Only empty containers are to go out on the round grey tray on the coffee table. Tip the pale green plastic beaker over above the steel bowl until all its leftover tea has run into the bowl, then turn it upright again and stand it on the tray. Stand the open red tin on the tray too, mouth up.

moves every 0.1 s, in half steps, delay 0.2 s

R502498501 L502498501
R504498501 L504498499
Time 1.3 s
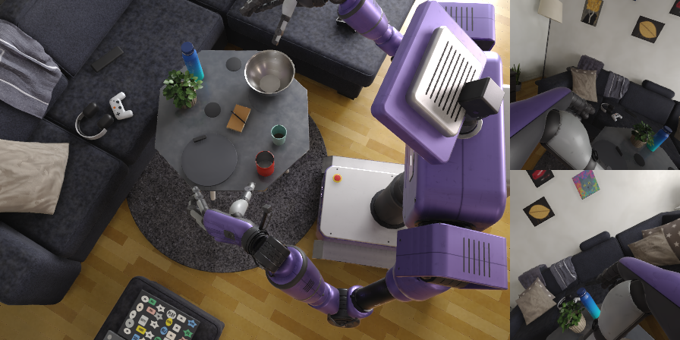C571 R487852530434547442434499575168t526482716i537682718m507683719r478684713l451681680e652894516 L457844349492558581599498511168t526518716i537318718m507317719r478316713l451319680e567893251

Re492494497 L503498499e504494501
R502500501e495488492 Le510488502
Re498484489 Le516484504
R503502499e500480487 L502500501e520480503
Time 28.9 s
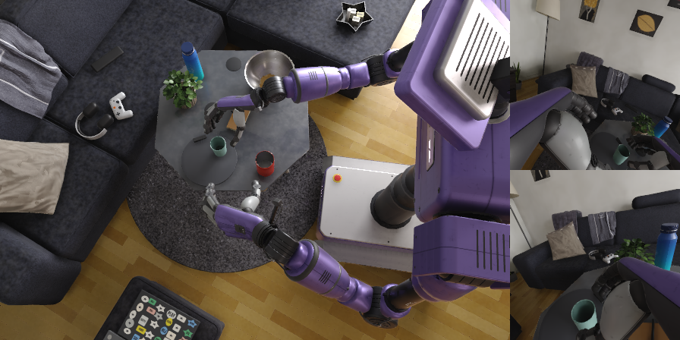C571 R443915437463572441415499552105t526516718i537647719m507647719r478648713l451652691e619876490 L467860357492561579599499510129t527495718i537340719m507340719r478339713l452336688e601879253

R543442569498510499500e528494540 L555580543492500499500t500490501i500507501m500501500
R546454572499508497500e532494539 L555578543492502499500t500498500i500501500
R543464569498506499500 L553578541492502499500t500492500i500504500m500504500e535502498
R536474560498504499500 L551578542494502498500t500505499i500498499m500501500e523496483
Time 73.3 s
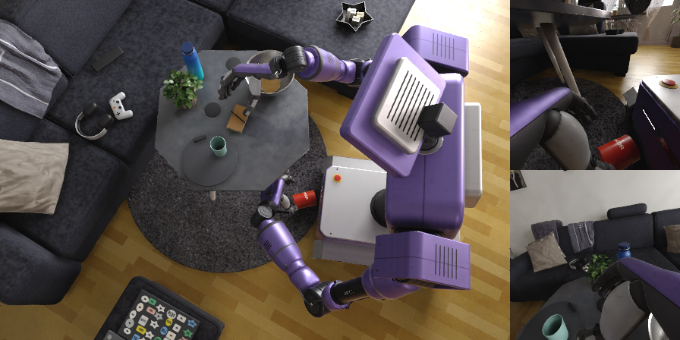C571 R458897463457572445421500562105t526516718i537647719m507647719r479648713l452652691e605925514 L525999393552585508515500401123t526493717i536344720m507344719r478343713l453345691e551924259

hold
hold
hold
hold
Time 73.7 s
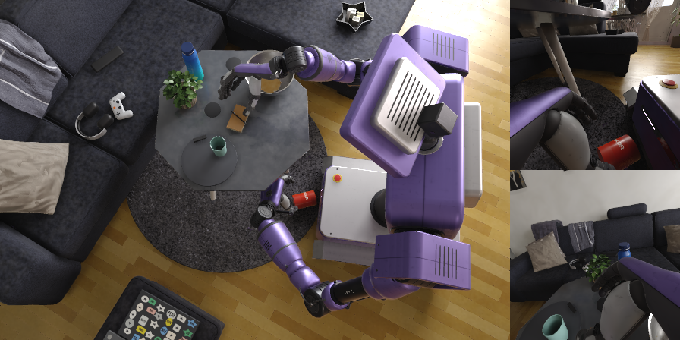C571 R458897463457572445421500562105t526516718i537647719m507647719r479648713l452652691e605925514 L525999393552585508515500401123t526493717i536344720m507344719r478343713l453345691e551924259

hold
hold
hold
hold
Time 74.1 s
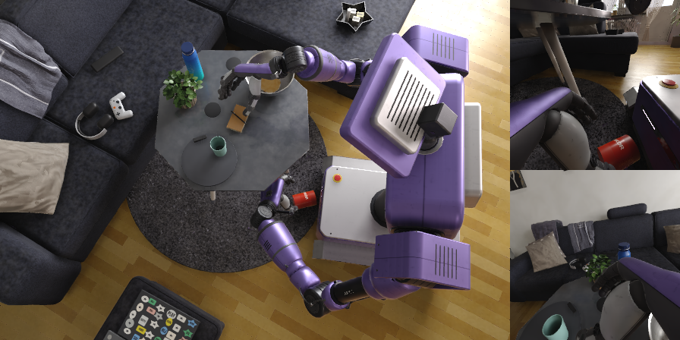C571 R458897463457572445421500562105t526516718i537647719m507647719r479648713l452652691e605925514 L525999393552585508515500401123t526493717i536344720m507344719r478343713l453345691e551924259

hold
hold
hold
hold
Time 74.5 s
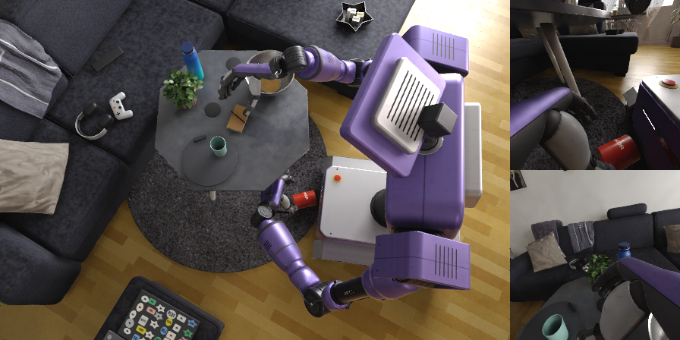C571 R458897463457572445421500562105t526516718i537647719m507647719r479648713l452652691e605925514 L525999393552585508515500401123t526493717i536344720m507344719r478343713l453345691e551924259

hold
hold
hold
hold
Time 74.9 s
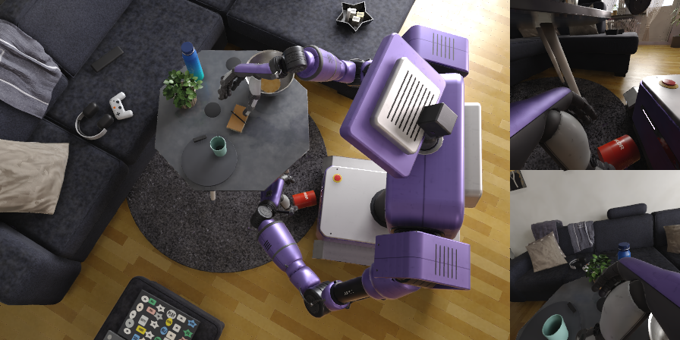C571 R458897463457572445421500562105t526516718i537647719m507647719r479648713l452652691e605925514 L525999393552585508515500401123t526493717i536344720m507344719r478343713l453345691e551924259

hold
hold
hold
hold
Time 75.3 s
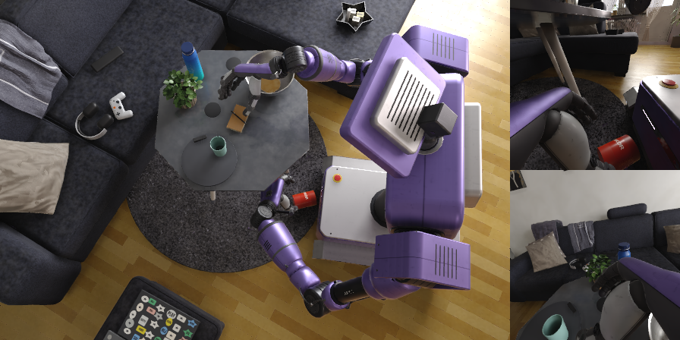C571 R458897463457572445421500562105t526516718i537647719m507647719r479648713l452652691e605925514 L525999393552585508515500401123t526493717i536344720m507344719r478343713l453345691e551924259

hold
hold
hold
hold
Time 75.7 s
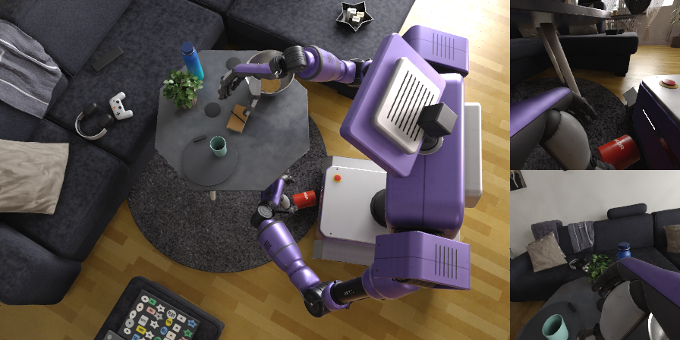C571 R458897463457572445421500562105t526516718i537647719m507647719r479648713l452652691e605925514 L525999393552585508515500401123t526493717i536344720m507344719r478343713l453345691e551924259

L505506498
L511516498
L523532496499496502500
L532544495499492504500t500497500i500503500m500503500r500503500l499498499
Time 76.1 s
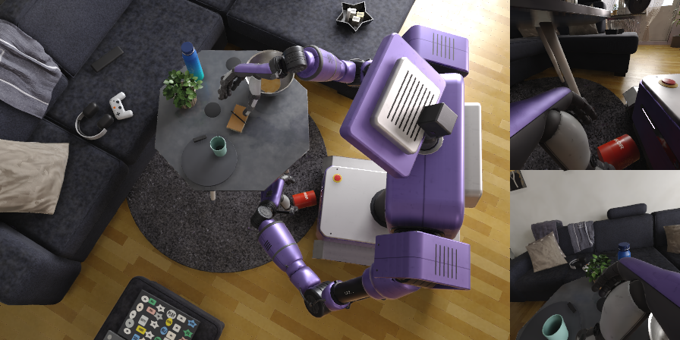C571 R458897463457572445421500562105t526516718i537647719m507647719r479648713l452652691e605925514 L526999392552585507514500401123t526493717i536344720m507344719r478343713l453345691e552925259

L539556493501490504500t500495501i501500500m500501500
L540564495500490506500t500489501i500503500m500502500r500505500l499499500
L537564498t500496500i500504500m500504500r500504500l498497499
L529556502t500498500m500505500r500505500l499499499
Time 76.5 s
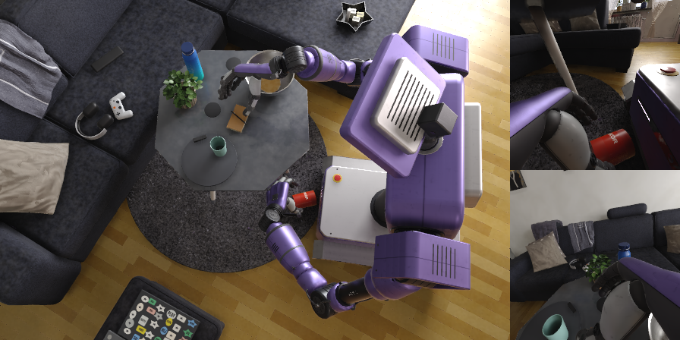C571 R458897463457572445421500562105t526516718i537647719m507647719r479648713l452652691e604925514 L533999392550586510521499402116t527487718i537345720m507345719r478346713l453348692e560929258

L520544503501498503500t500499500i500504500m500505500r500504500
L514532503t500497500i500504500m500505500r500505500l499497498
L511522500i500504500m500505500r500504500l498495498
L508512503t500497500i500504500m500504500r500503500l498493498
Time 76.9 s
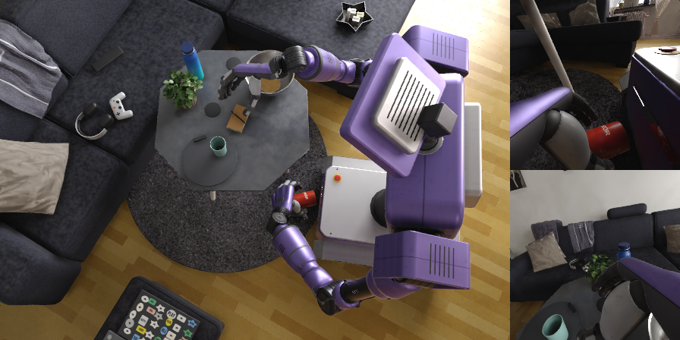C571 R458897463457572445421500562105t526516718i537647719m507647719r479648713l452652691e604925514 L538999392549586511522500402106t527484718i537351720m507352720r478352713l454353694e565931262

L504506501t500499500i500500499m500501500l498489497
L502500501t500493500i500503500m500502500
Lt500499500i500502500m500501500l499495498
Lt500495499i500505500m500502499l500505499
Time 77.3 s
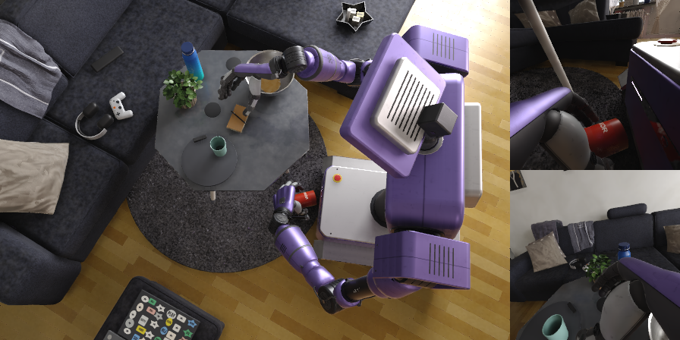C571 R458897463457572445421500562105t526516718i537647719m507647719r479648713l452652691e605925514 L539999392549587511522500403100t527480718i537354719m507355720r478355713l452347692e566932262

Lt500502500i500501500m499500500l499502499
Lm500499500l499501499
Lm500499500l499500499
Li500499500
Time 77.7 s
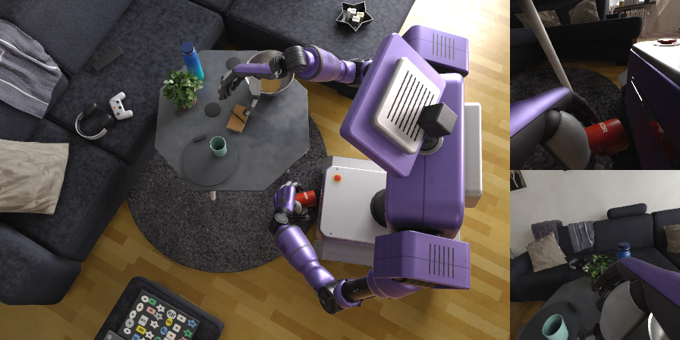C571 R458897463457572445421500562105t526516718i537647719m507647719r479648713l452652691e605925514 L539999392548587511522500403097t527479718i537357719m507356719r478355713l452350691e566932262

Lt500498500i500502500m500503500r500503500
Lt500496500i500505500m500505500r500505500l500505500
Lm500505500r500505500l500506500
Lt500496500i500505500m500505500r500505500l500506500
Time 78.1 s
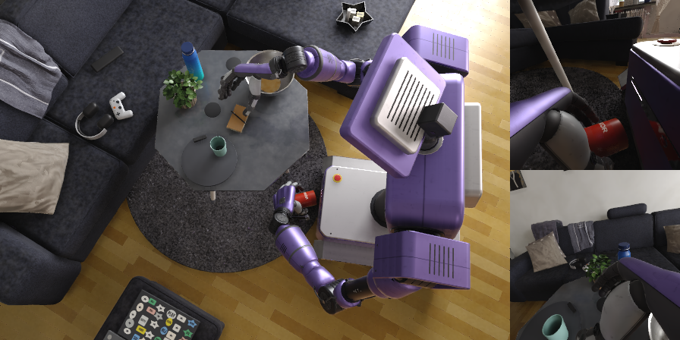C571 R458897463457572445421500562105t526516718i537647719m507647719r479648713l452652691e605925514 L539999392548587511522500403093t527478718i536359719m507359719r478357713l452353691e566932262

Lt500496500i500505500m500505500r500505500l500505500
Lt500496500i500505500m500505500r500505500l500506500
Lt500496500i500505500m500505500r500505500l500506500
Lt500496500i500505500m500505500r500505500l500506500
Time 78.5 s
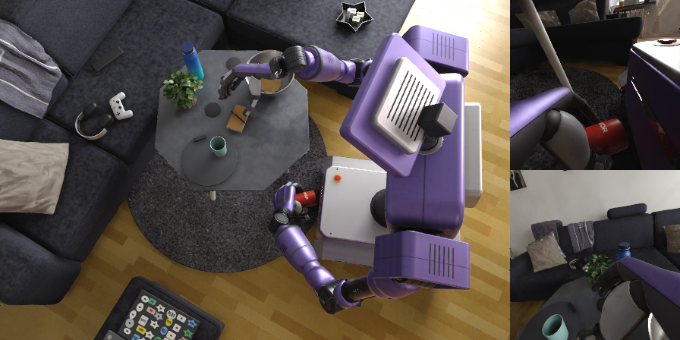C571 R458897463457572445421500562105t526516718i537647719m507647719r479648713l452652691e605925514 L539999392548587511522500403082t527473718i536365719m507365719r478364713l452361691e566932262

Lt499496500i500505500m500505500r500505500l500506500
Lt499500500i500505500m500499500r500506500l500506500
Lt500498500i500501500m500501500r500506500
Lt501489498i500504499m500503499
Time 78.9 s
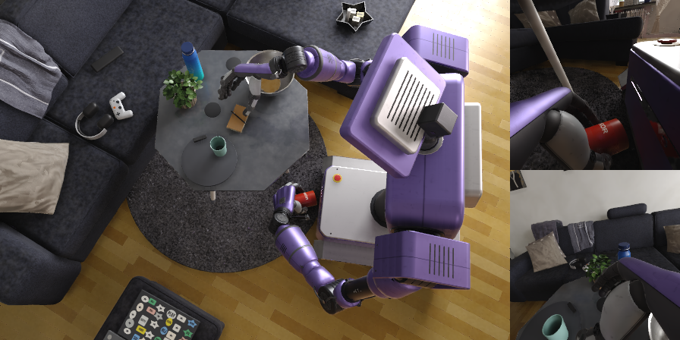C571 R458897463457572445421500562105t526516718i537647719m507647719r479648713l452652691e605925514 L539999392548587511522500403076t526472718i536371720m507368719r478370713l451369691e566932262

Lt501480497i500507499m500506499
Lt501476496i500510498m500506498r500503499
Lr500504499
Lt500477496i500512498m500508498l500501500
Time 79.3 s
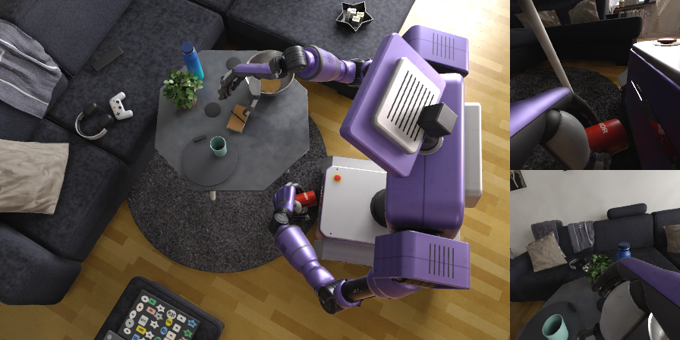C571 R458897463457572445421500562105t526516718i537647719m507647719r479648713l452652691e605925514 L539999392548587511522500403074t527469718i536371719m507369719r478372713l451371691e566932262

hold
hold
hold
hold
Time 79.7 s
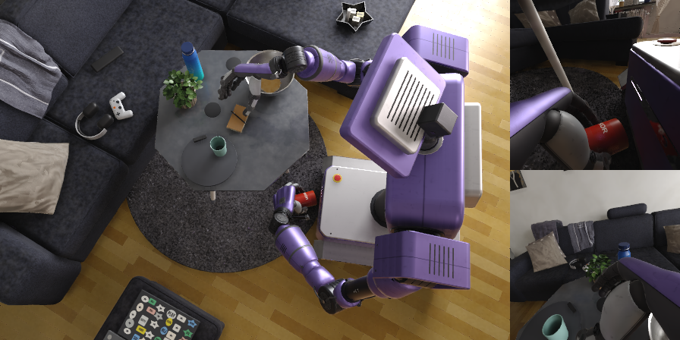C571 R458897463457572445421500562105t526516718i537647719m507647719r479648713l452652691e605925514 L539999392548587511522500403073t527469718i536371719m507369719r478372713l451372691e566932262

L500496500
hold
hold
hold
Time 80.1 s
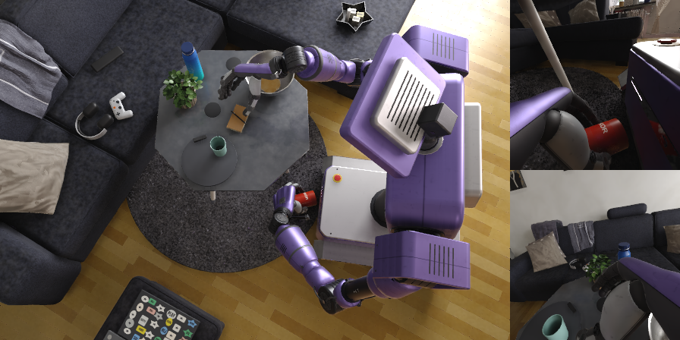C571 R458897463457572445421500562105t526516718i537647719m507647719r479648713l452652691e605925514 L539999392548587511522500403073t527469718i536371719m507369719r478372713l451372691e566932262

hold
hold
L491492501
L480486501
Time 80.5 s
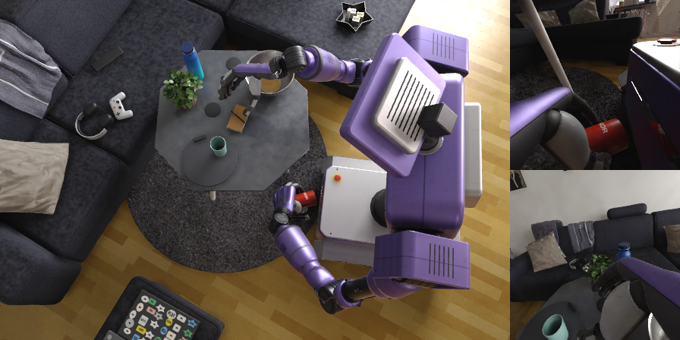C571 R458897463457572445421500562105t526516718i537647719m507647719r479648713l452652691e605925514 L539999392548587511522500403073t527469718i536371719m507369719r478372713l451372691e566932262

L458478500
L439472493e457484514
L421470478498498499500
L411474463500494500500
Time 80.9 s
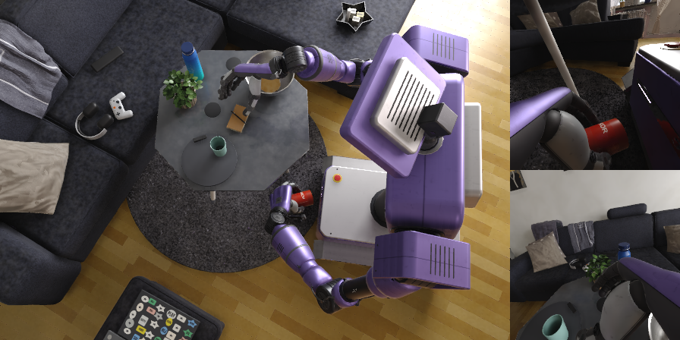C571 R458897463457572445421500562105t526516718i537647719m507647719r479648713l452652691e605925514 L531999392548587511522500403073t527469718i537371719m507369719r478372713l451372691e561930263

L415484448501488498500
L418492438500486500500
L420496433499484502500
L422496433500484500500
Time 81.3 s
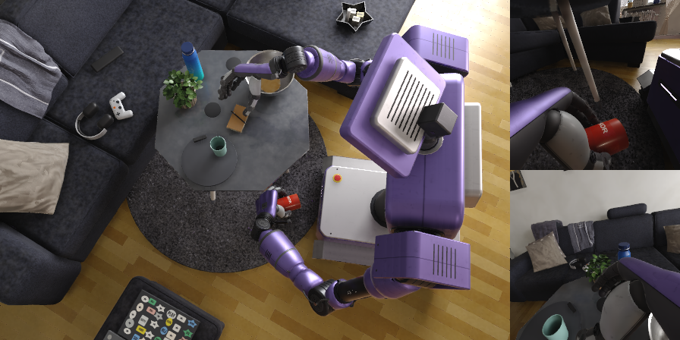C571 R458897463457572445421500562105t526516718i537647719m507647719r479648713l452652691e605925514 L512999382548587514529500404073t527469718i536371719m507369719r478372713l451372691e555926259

L425496432500482500500
L423498432497482501500e482486481
L422498433497482501500e480484484
L422496433497482501500e480486491
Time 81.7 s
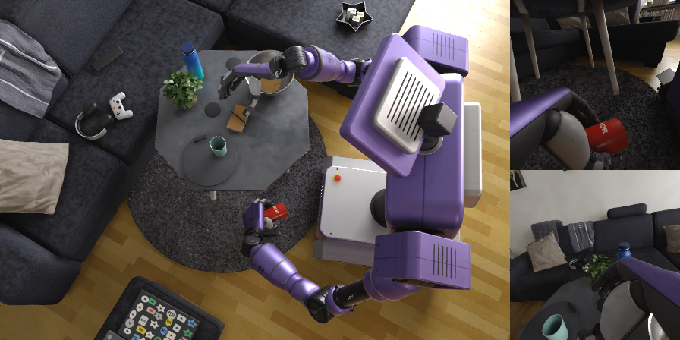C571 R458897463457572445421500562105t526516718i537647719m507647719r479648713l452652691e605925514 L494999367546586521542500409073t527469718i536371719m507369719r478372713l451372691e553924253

L423496432497482501500e482488496
L424496434499484502500e478488501
L424496434499486502500e473486505
L429500438497486501500t499477496m501507499e471486511
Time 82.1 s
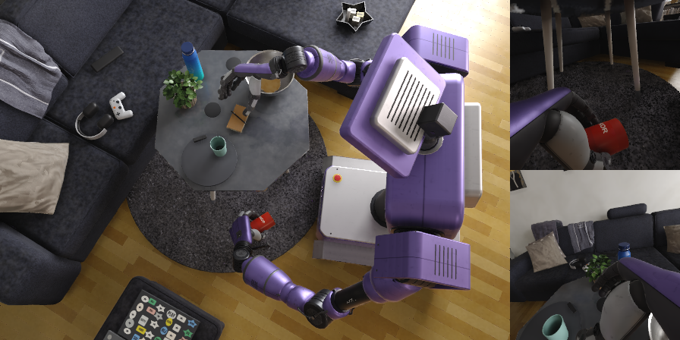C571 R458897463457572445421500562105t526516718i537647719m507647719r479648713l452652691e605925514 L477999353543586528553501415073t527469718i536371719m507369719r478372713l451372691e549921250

L444510450495490502500e470488523
L461520467497494503500e472492537
L480526484
L493526495
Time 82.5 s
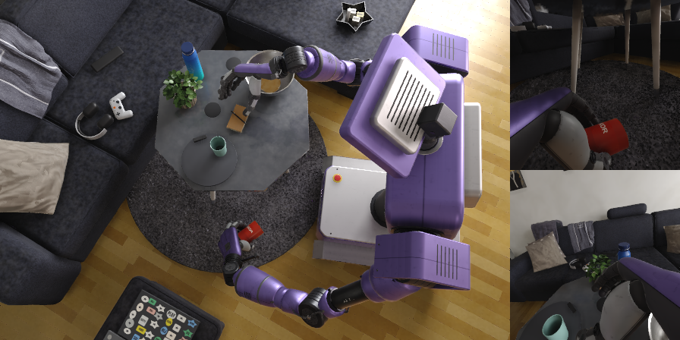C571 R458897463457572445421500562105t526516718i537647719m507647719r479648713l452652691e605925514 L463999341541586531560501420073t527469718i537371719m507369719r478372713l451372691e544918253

L500518500
L503510503
hold
hold
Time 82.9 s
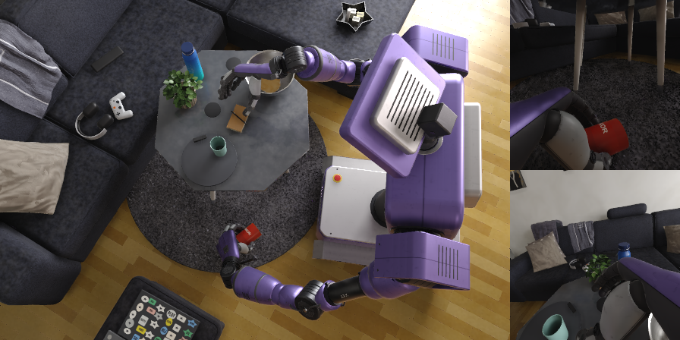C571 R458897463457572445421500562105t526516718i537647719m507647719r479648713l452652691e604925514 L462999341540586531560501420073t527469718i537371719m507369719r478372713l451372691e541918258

hold
hold
R502498501
hold
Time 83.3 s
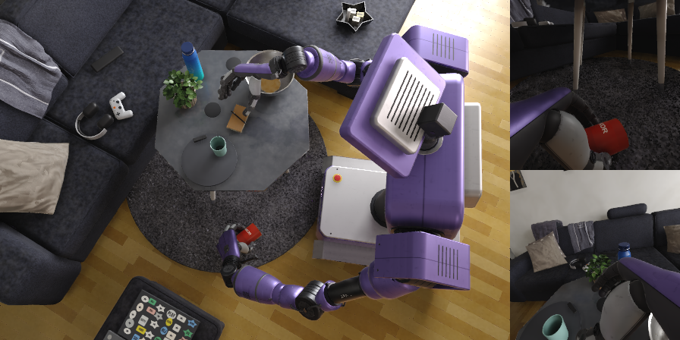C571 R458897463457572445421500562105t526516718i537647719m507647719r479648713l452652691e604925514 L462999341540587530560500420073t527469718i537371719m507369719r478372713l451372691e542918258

L501496498
hold
hold
Lt499478497
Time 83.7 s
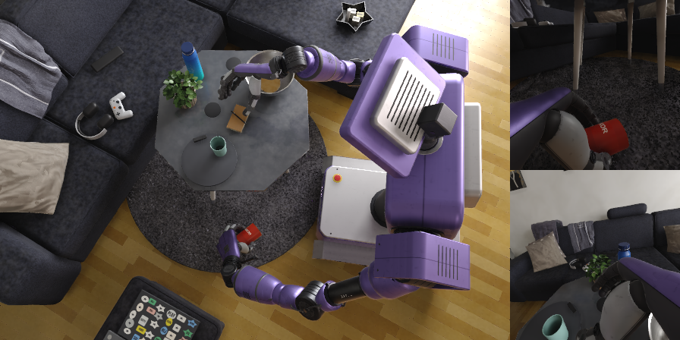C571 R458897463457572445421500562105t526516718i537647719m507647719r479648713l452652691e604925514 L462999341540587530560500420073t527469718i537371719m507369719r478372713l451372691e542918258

Lt500490499i500505499m500503499r500502500
Lt500500499i500499500m500499500r500499500
Lt500501500i500498500m500498500r500498500l500498500
Lt500502500i500497500m500497500r500497500l500496500
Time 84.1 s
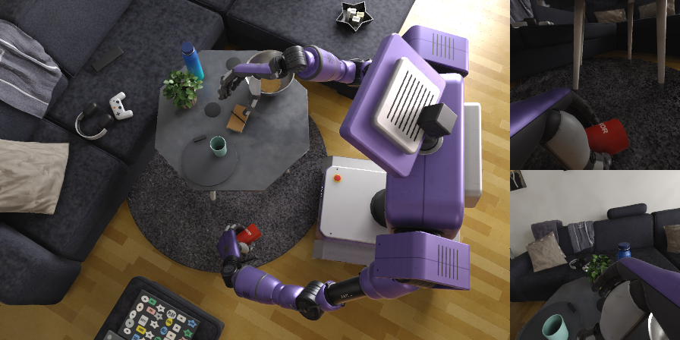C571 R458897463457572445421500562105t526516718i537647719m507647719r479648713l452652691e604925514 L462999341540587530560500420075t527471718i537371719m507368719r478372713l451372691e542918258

Lt500503500i500496500m500496500r500496500l500495500
Lt500507500i500490500m500492500r500488500l500488500
Li500490500m500493500r500488500l501489500
L502498501m500495500l501491500
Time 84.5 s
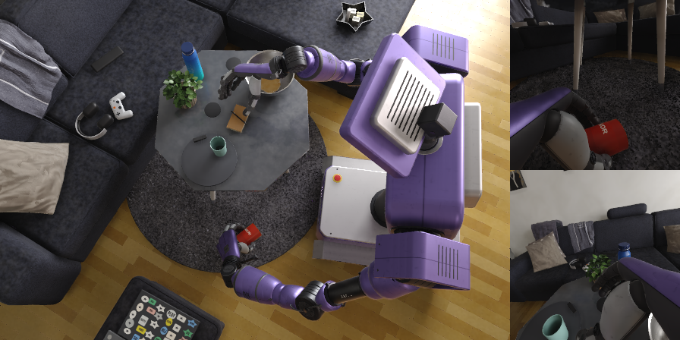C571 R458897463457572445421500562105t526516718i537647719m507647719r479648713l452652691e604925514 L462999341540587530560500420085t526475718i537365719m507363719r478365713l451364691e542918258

Lt500501500l500494500
Lt500499500i500501500m500501500r500500499l500497500
L503496499497498503500t500505500i500495500m500495500r500495499l500495500
L506496502493498508500r500495500l500495500
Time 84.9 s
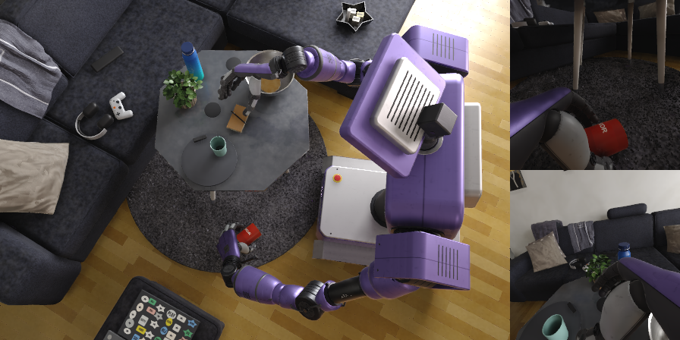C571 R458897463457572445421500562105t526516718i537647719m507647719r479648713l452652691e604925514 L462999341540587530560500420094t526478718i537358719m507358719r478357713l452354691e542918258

L511494506488500515500l500496500
L514490509485500522500
L516492508482500525500
L517494511482500527500
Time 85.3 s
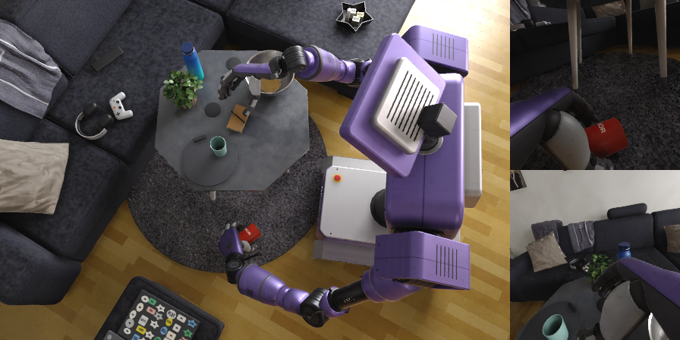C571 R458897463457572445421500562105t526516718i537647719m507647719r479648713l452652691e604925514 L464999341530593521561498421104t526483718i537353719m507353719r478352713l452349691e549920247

L515494512482502525500e514494467
L516496510485502524500e508494477
L516496510486502521500e517504489
L520500509487504519500e529518502
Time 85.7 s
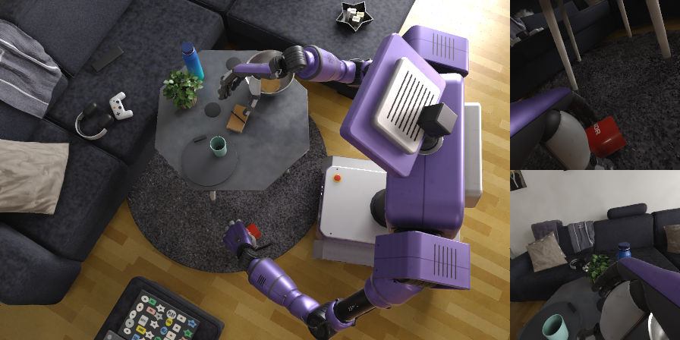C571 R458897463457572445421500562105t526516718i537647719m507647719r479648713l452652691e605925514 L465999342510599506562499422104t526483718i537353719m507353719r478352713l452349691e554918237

L517500512486504521500e544530518
L515502512483502524500e562542533
L515502512480502525500e580552548
L516506510477502528500e591554561
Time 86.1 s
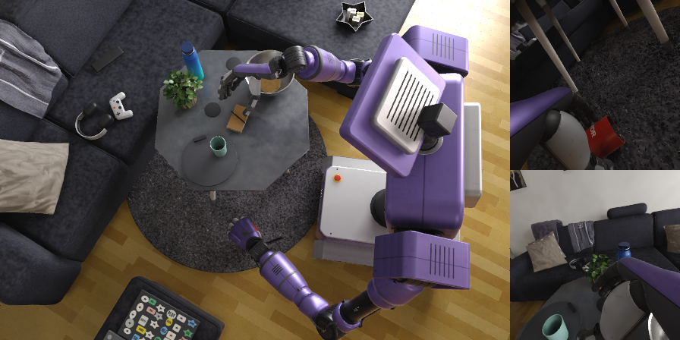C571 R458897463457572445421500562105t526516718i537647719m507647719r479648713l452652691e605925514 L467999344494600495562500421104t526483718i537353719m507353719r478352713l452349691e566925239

L516508508476500530500e589548566
L516508508476500530500t500497500i500501500m500501500r500502500l500502500
L516510508475500527500t500494500i500503500
L516510508478500524500t500499500i500501500r500504500l500504500
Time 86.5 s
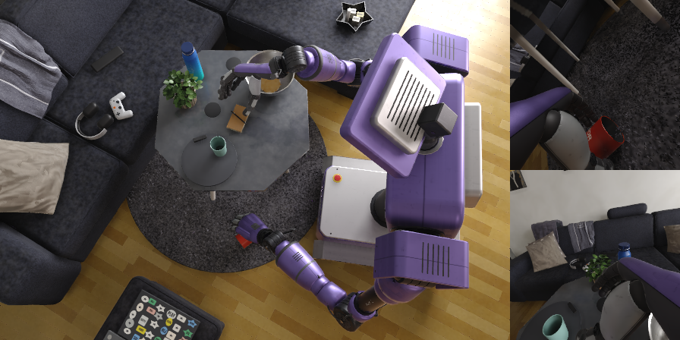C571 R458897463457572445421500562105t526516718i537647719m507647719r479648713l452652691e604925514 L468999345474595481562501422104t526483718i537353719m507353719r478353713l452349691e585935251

L512508507482500519500t500494500i500504500m500502500
L509506503487502512500t500499500i500502500l500501500
L506504500492502505500t500495500i500503500
L503502497t500502500i500501500m500502500
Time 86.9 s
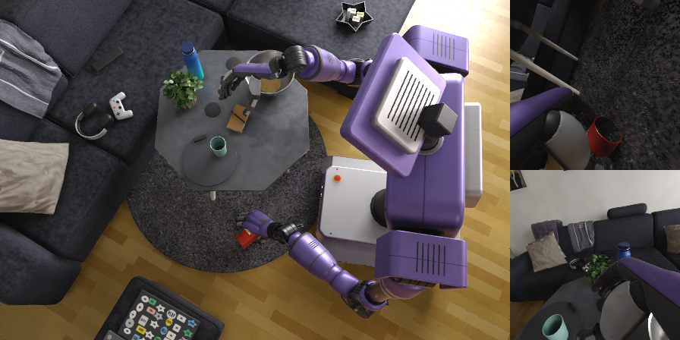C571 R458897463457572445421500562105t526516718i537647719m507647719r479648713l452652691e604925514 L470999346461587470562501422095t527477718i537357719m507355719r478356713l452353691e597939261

hold
Li500499500
Lt500501500
hold
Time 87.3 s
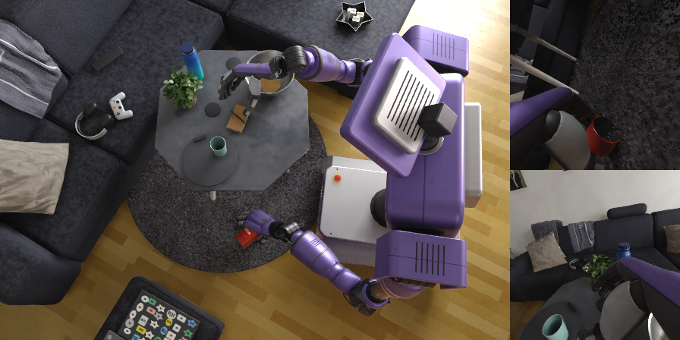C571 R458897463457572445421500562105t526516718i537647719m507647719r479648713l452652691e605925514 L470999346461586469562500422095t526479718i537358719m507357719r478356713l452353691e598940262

hold
hold
hold
hold
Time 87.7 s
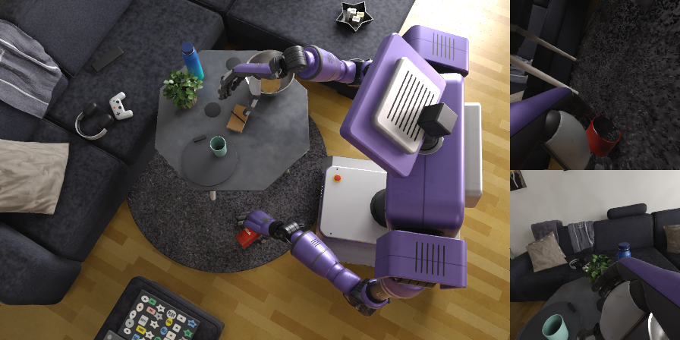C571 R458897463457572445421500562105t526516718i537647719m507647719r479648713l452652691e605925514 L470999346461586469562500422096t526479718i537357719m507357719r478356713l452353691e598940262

hold
hold
hold
hold
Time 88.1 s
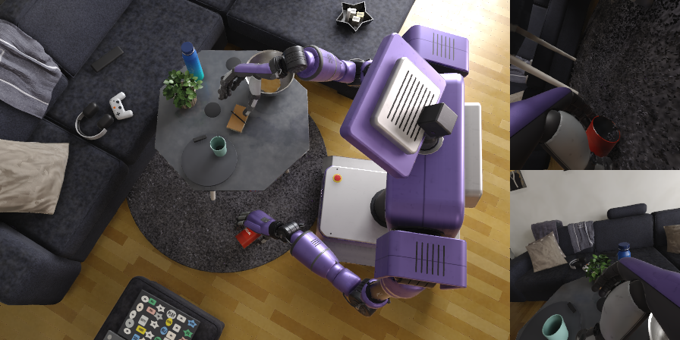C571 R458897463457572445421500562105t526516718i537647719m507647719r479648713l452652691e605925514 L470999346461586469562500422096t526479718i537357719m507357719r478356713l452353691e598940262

hold
hold
hold
hold
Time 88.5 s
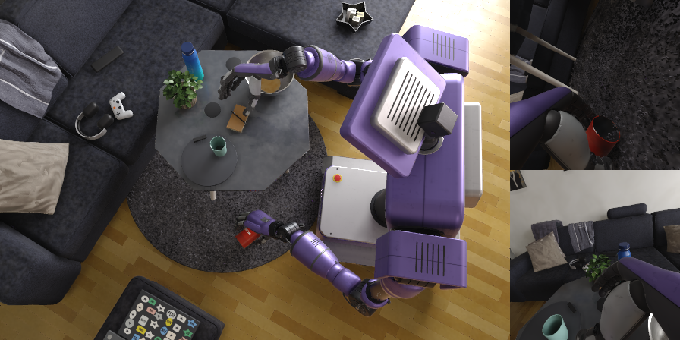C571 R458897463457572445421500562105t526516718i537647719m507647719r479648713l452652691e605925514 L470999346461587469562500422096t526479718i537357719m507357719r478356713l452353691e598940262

hold
hold
hold
hold
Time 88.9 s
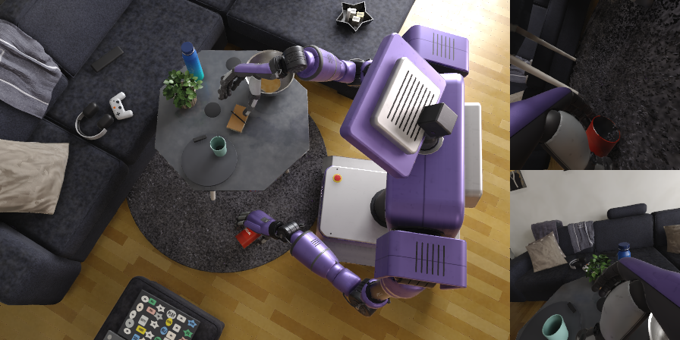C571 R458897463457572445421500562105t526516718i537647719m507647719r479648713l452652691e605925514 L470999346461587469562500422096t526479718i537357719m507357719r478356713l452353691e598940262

hold
hold
hold
hold
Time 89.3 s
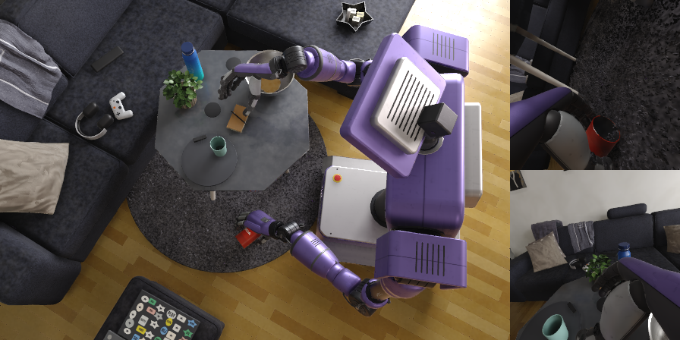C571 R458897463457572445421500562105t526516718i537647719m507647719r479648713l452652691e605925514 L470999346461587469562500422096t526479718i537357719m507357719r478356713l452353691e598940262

hold
hold
hold
hold
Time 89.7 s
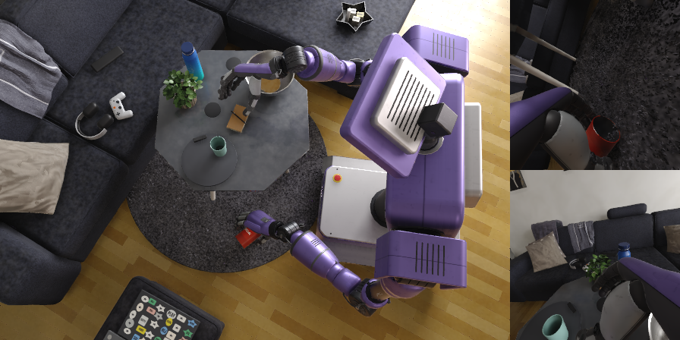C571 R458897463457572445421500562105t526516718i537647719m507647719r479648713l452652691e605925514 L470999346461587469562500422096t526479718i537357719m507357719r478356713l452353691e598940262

hold
hold
hold
hold
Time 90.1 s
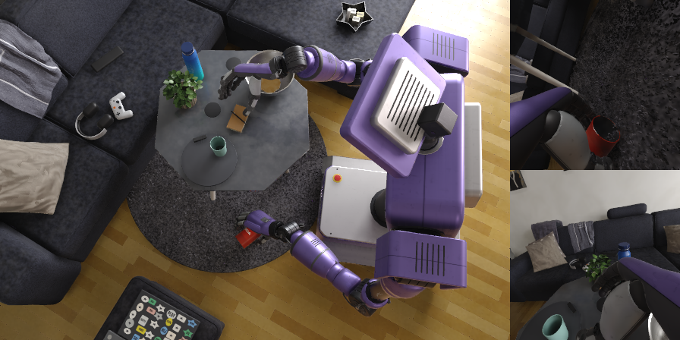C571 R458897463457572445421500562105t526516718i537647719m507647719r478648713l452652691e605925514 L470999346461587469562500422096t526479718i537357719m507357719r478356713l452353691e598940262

hold
hold
hold
hold
